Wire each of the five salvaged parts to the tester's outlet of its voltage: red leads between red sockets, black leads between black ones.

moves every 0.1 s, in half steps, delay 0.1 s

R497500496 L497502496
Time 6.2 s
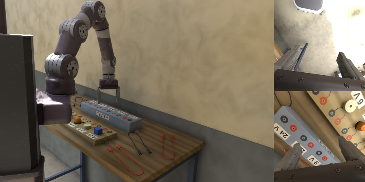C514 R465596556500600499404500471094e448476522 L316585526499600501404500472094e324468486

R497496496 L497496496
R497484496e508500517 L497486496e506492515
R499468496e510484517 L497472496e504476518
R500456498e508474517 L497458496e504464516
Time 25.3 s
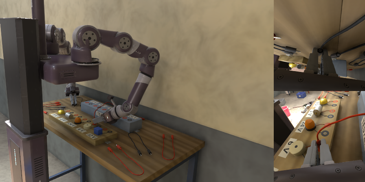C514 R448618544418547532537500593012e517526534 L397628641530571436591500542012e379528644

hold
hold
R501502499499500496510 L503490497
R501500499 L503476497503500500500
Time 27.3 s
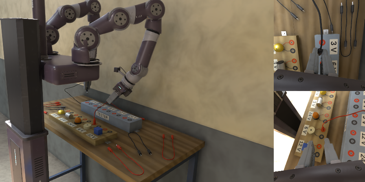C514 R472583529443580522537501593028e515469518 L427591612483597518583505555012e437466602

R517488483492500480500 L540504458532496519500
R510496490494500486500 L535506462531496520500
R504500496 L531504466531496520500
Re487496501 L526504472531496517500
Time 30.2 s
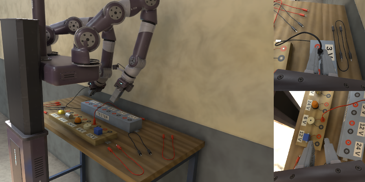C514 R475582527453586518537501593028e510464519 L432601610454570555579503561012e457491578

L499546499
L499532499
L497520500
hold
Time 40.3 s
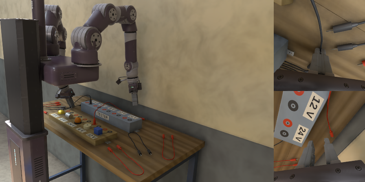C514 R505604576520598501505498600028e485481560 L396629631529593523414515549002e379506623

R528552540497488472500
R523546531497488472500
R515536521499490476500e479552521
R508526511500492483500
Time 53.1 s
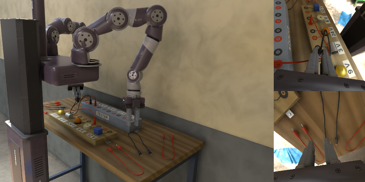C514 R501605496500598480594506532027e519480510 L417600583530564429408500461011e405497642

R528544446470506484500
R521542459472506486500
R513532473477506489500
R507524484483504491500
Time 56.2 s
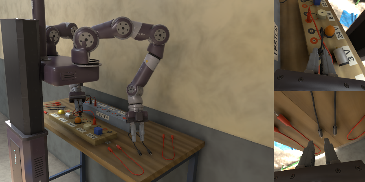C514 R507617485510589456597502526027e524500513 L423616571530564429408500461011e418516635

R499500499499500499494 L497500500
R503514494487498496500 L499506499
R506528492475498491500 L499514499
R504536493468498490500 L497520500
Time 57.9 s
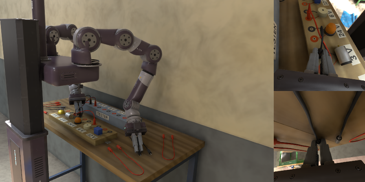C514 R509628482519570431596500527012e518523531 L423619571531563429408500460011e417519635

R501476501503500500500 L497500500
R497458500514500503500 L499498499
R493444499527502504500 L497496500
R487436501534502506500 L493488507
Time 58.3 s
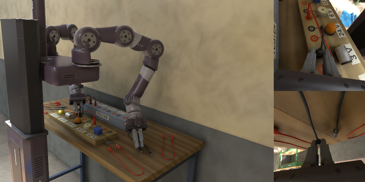C514 R509622483518575437596499527012e520516528 L423619571530563429408499461021e417519635

R480434506537502509500 L491476517503500500506
R473434513537504509500 L487460527
R467436518537504509500 L486450531500500500500
R463442522537502509500 L487466524500502500500
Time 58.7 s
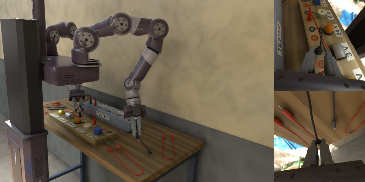C514 R504608485512590459597498525012e522494514 L421613575530564430408500461027e414513638

R460450525538502507500 L490488513503506497500
R460462525538504507500 L491498511511514492500
R460474525537502509500 L489498517518522487500
R460486525540502509500 L482498524521526487500
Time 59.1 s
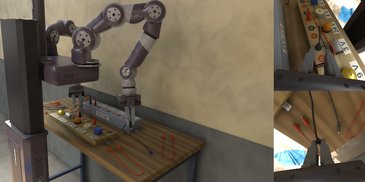C514 R496598491507599485598497522012e517477499 L419610579528567431405506468027e411506640

R460494525540502509500 L477498528523528486500
R459500527538502507500 L473496532523528486500
R459504527538502507500 L472496534523528486500
R459506527538504507500 L472498537521526487500
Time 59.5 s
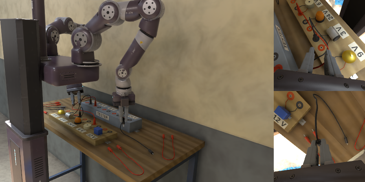C514 R488597497500599513598497520012e513475483 L414609586522576438403520490027e408500640

R459506527538504507500 L472498537521526487500
R460504528538502507500 L470498535523528486500
R463504525538502507500e462538419 L470498535523528486500e486486500
R466504523538502507500 L470496535523526489500
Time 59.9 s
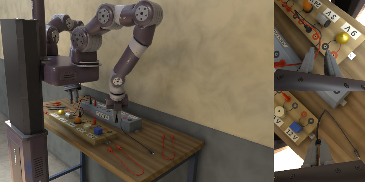C514 R479598503495590543599498516012e507484460 L407609595518584449406531517028e401494641

R472504520538502507500 L470496535521526487500
R479506518538502507500 L470496535523528486500
R482510515537502506500 L469498534523528486500
R486508511524500504500 L467498535524526487500
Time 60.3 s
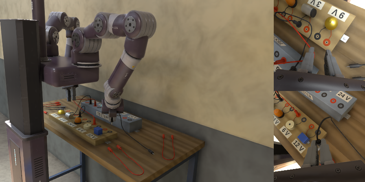C514 R474600507492574566599499514012e500496444 L402608602519589459416536540030e392489640

R487504507511500503500 L463498542524526487500
Re499508496 L456496549524526490500e452476466
R490496507501500499500 L450496555525526492500
L445496564528526492500
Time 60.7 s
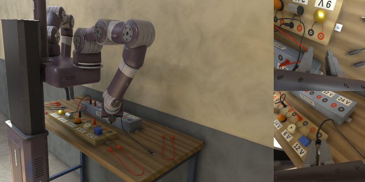C514 R474601507490571570599500513012e499498442 L399608605522592467429538559034e386487635

R487496507499500499500 L490502504497498500500 B500500500
hold
hold
L480496520506498506503
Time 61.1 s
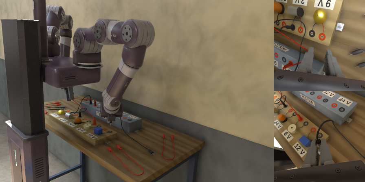C514 R473600508491571570599500514012e499498442 L400608604525590465432543559032e384488635

L483496517
R496498499
hold
hold
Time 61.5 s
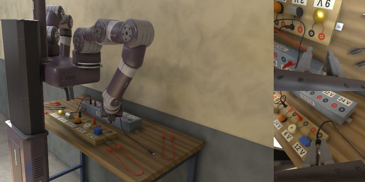C514 R474601507491571570599500514012e499498442 L400608604525591466431541560037e385487634

hold
L483498517501498504506
L489488511503498503490
L504468499
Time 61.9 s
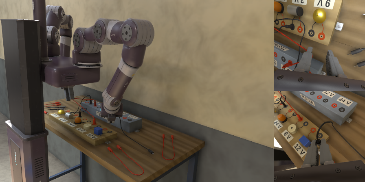C514 R474601507491571570599500514012e499498442 L400608603525590465431542559031e385488634

L513450493
L511440494
L507446496
L503470500500500503500
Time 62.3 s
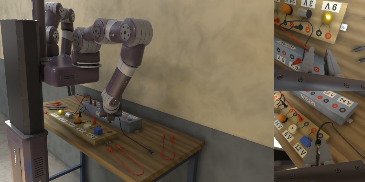C514 R473601507491571570599500513012e499498442 L404597601524591467431540560028e390475628

L497490503
L497498500
hold
hold
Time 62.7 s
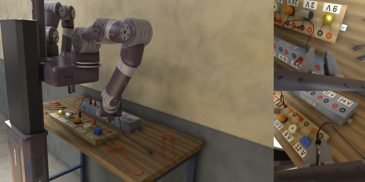C514 R473601507491571570599499514012e499498442 L403595602523592467430539560027e391474628

hold
R503498525
R506500551501500501500
R507506561
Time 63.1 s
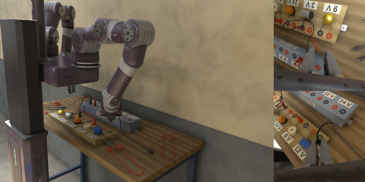C514 R473600511490571570599500514012e501499444 L403595601523592467430539560027e391474628

R507514555501502501500
R504534535
R500554514
R500556503
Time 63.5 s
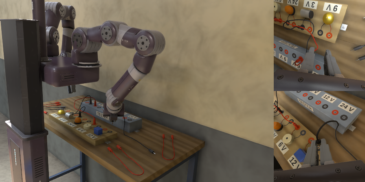C514 R475608521490570571599501513012e512511457 L404595602523592467430539560027e391474628

R497546500
R492526500
R484510501
R484502501
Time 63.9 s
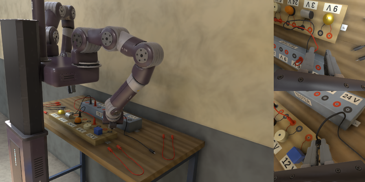C514 R474615521490570571599501513012e511517457 L404595601523592467430539560027e391474628

R487500501
R493504501
R497508500
R500506500
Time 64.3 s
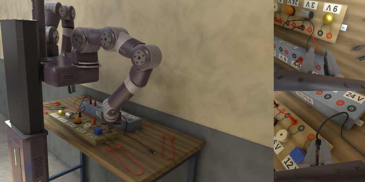C514 R471616521490570571599501513012e509520455 L404595601523592467430539560027e391474628

hold
hold
R500508500
R500516500
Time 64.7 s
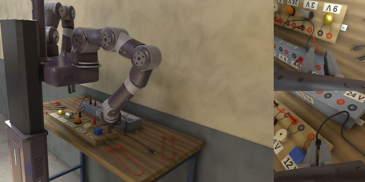C514 R471617521490570571599501513012e509520455 L404595601523592467430539560027e391474628

R500522500
R500522500
R501522499
R501516499
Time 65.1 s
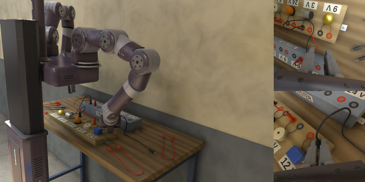C514 R471619521490569572599501513012e508523455 L403595601523592467430539560027e391474628

R501516499
hold
R501510499
R501506499
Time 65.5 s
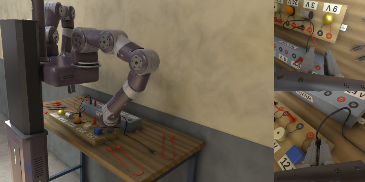C514 R471619521490568572599500513012e508523454 L403595601523592467430539560027e391474628

hold
hold
R501502499497500500510 L497498503506504497500
R501500499 L493498510511510492500
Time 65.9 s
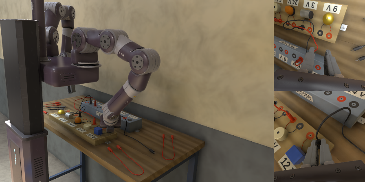C514 R472619521490569571599500513022e508523455 L403595602523592468431539562027e391473627

L484496516517516489500
R499496499 L476496524523522486500
R500486492 L466500534524524484500
R500474483500500500506 L460504542524524484500
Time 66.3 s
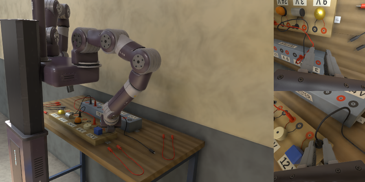C514 R472619521490570571599501513022e509523455 L400595606528593477443535574027e384472623

R501456473 L455512548524524484500
R503448469 L453522549524524484500
R506464477497498500500 L452532548524524484500
R509486489493496499500 L453540549527524484500
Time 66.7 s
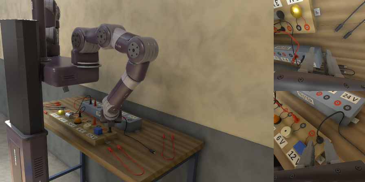C514 R473609514490571570599501513028e505510449 L389599617538592489465525590027e367477621

R518496490483494494500 L457546545527522484500
R528498486473492490500 L463550540525522486500
R537498480466490489500e524474535 L470550532525524486500e460564486
R547496476466488489500 L476546524523522486500
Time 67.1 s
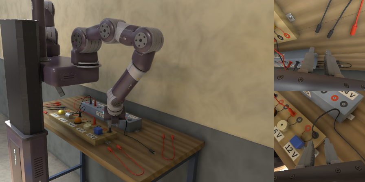C514 R478609511492582556598496519028e512502457 L381610626548588499484510598027e356491619

R555494473465488490500 L483536514518516490500
R559494472466488489500 L490526510513512493500
R559496469467490487500 L496514504507506496500
R561496468467490487500
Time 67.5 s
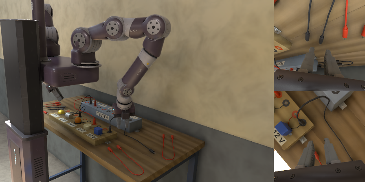C514 R489608506495593536596495528028e519493472 L378616628554584502494501600027e351498619

R559496466467490487500
R558496468466490489500
R559496469466490489500
R558494470466490489500
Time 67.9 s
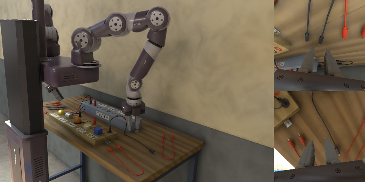C514 R502607499502599512593494536028e521485486 L378616628554584503494501600027e351499618

R554500472466490489500
R552506473467488487500
R544516476467488487500
R537522480465490487500
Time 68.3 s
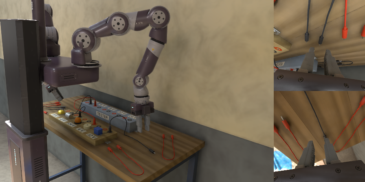C514 R514608493511599489589495545028e522483497 L378616628554584503494501600027e351499618

R530528484465490487500
R521530487466490489500
R513528490473492490500
R507520493482494493500
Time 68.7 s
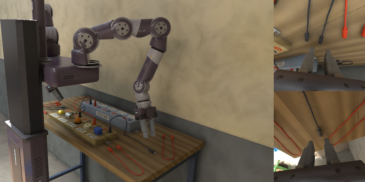C514 R520615490522591465585500553028e525495512 L378616628553584503494501600027e351499618

R501512496
hold
Re480496500
Re480494500
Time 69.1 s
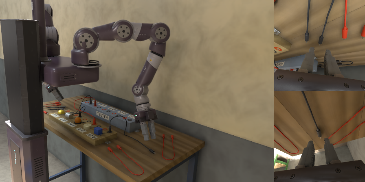C514 R521616490523589462584501554028e525498515 L378616628554584503494501600027e351499618

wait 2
L504516501501500487493
L510532501503500475500
L510540501503498469500
L507538501503498469500
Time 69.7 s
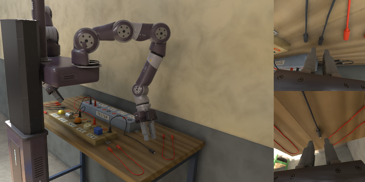C514 R521616490523590462584501554028e525498514 L380621628563577503494501600020e346510619

L506532500504498473500
L506524497503500480500
L503518497501500490500
L501512499
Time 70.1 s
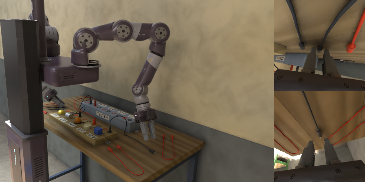C514 R521616490523590462584501554028e525498514 L381627629576565505494500600020e342521618

hold
L500506500500500500480
hold
L500506500500500503500
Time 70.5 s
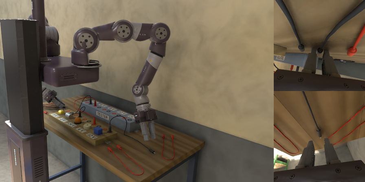C514 R521616490523590462584501554028e525498515 L381628628577563505493500600012e342523617

hold
hold
hold
L500494500499500501500
L500480500
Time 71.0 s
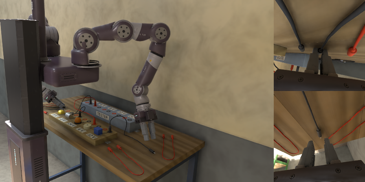C514 R521616490523590462584501554028e525498515 L381628628577564505493500600012e342523617

L500450500496498499500
L497424500494494497500
L487406499490488496500
L475398500486480494500
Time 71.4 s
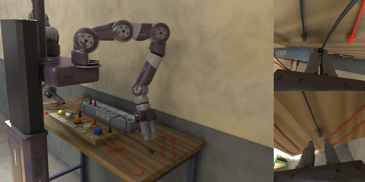C514 R521616490523589462584501554028e525498515 L381618629577564506491502600011e341513617

L463406500484472493500
L453418501484468490500
L445424501483466491500
L442426501484466493500
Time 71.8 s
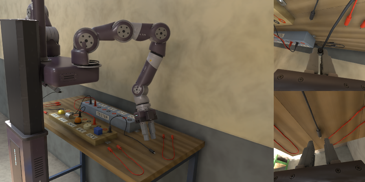C514 R521616490523589462584501554028e525498515 L372597629577561516469515594011e335492610

L439426498486464494500e486440449
L435422497486464494500
L432418497486464497500
L428414496484466499500
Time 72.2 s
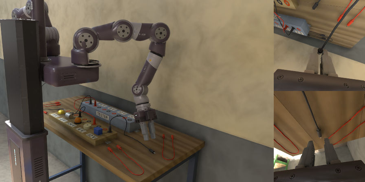C514 R521616490523589462584501554028e525498515 L358581629573561530446526580011e332477599

L428412496486468500500
L431410496489468500500
L446404497487472501500
L465396499487478504500
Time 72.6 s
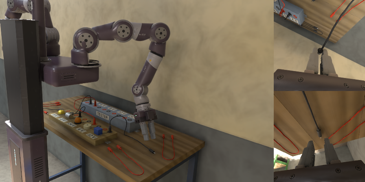C514 R521616490523589462584501554028e525498515 L343562628564565541428532562011e336461589

L482392501489484506500
L494390503489486506500
L500388503490488507500
L499388504493488510500
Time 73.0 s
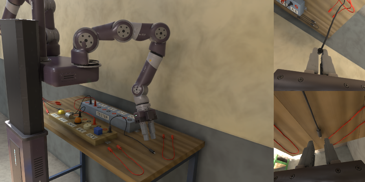C514 R521616490523589462584501554028e525498515 L340542628556571542420533550011e347448584

L497388503496486513500
L497390503494486514500
L500396503493482510500
L503414506490476504500
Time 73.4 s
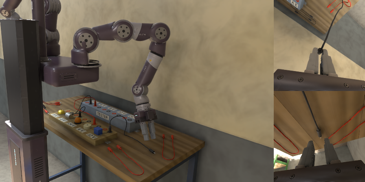C514 R521616490523589462584501554028e525498515 L339518629544578544412527540011e365437576

L514472509484476493500
L528534511480480483500
L544566516479482479500
L561572516476484482500
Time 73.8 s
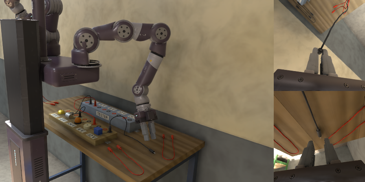C514 R521616490523590462584501554028e525498514 L343512630540582541408534522011e372435574

L574570503473486484500
L575566487472484486500
L562562475472482489500
L545562466470482490500
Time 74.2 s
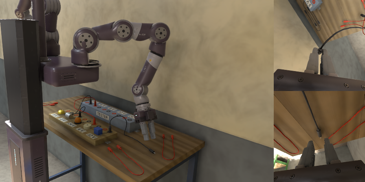C514 R521616490523589462584501554028e525498515 L358527632546583530412547503011e370436577

L535562465469482489500
L533562465466482489500
L531560463466482491500
L533560462466484491500
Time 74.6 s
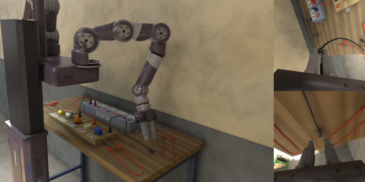C514 R521616490523590462584501554028e525498514 L368543623550585515418552476011e366439584

L535558462466486494500
L537558460465486496500
L535558459465488496500
L535558459463492497500
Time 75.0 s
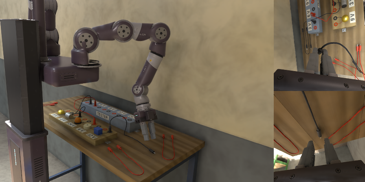C514 R521616490523590462584501554028e525498514 L375554616553585500424548456011e362443591

L535560459463496500500
L537560458463498503500
L538560456463504506500
L537560455465510510500
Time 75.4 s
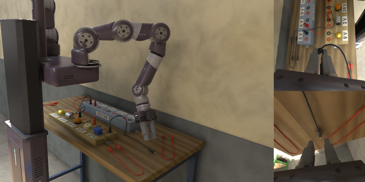C514 R521616490523590462584501554028e525498514 L383568607554582479426533442011e359453606

L531562460469514511500
L526568466472516514500
L517580475475518520500
L510584482479518521500
